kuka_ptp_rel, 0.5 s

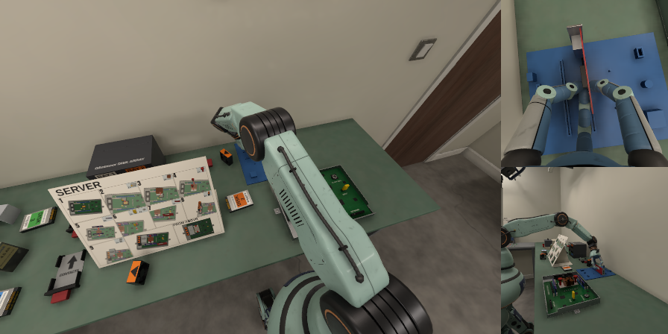R joints -11 61 59 -39 72 -111, 617 -19 37, -6 -60 -80, -79 52 -33, 4, tips 0 -11 145, 12 9 147, -4 2 144. Torso joints 300. Base. Camera 42 190 695, 59 -17 -79, -27 -96 0

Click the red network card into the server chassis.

PTP_REL {A1 0.00, A2 -0.05, A3 0.07, A4 -0.01, A5 -0.03, A6 0.02}
GRIP(30.5)
SET_thumb({thumb_x 0.0, thumb_y -10.6, thumb_z 1.9})
SET_index({index_x 7.5, index_y 2.2, index_z -0.3})
SET_middle({middle_x -15.0, middle_y 8.2, middle_z 2.1})
